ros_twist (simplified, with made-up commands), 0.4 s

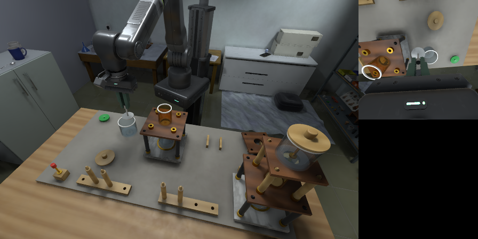R 531 63 261, 0 0 -100, 38 -92 0, 10. Base. Camera 837 521 655, -62 -41 -67, -57 82 2

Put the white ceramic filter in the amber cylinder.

twist: {linear: {x: -0.112, y: 0.161, z: 0.134}, angular: {x: 0.00, y: 0.00, z: 0.00}}
gripper: {position: 0.000}
cmd_vel: {linear: {x: 0.000, y: 0.000}, angular: {z: 0.000}}
